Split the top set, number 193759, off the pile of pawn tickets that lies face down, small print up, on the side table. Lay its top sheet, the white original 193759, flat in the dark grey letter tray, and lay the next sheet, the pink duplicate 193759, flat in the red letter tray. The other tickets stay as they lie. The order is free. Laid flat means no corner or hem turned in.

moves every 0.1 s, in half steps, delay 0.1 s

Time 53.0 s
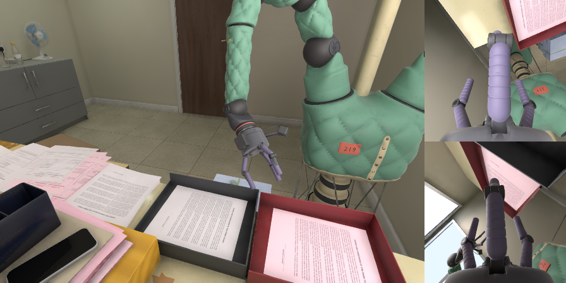C529 R540594375534554423478584550087e532477447 L620568334500600500404500529102e673452378

R485448564
R490462545
hold
hold
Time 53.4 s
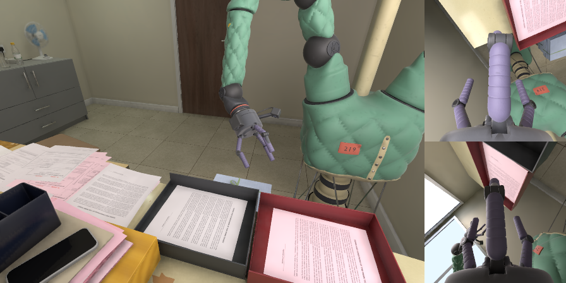C529 R537585386534554423478584550087e535469455 L620568334500600500404500529102e673452378

hold
hold
hold
hold
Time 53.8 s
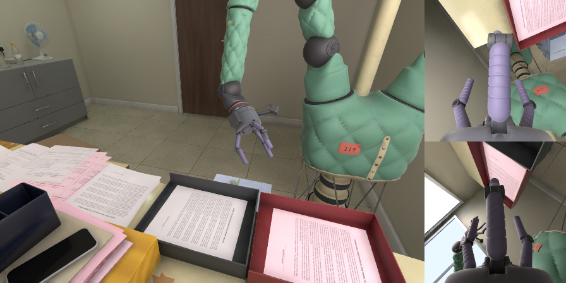C529 R537584387534554423478584550087e535468456 L620568334500600500404500529102e673452378

hold
hold
hold
hold
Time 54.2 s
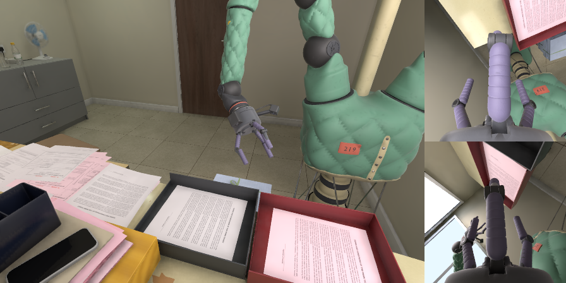C529 R537584387534554423478584550087e535468456 L620568334500600500404500529102e673452378

hold
hold
hold
hold
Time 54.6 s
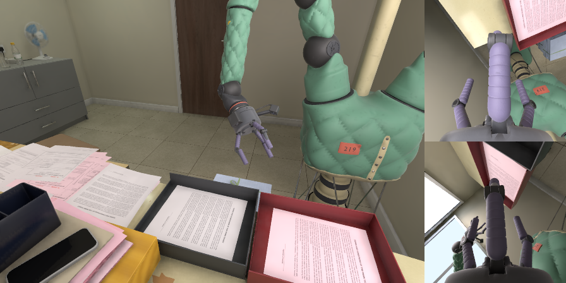C529 R537584387534554423478584550087e535468456 L620568334500600500404500529102e673452378

done
